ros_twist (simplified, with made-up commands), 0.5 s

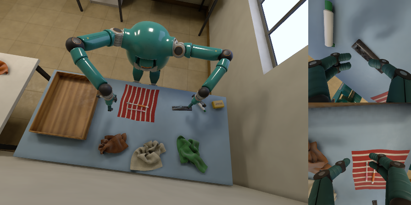R 529 -181 152, -1 0 -100, -100 -1 1, 45, tips 0 -32 145, 12 30 146, -12 30 146. L 399 421 70, 0 -1 -100, 76 -64 1, 36, tips 0 27 129, 12 -26 131, -12 -26 130. Base. Camera 864 63 1117, -38 5 -92, -12 99 10

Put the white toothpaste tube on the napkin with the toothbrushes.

right_twist: {linear: {x: 0.000, y: 0.000, z: 0.000}, angular: {x: 0.00, y: 0.00, z: 0.00}}
right_gripper: {position: 0.045}
right_thumb: {thumb_x: 0.000, thumb_y: 0.000, thumb_z: 0.000}
right_index: {index_x: 0.000, index_y: 0.000, index_z: 0.000}
right_middle: {middle_x: 0.000, middle_y: 0.000, middle_z: 0.000}
left_twist: {linear: {x: -0.039, y: 0.154, z: -0.020}, angular: {x: 0.00, y: 0.00, z: -0.30}}
left_gripper: {position: 0.036}
left_thumb: {thumb_x: 0.000, thumb_y: 0.000, thumb_z: 0.000}
left_index: {index_x: 0.000, index_y: 0.000, index_z: 0.000}
left_middle: {middle_x: 0.000, middle_y: 0.000, middle_z: 0.000}
cmd_vel: {linear: {x: 0.000, y: 0.000}, angular: {z: 0.000}}
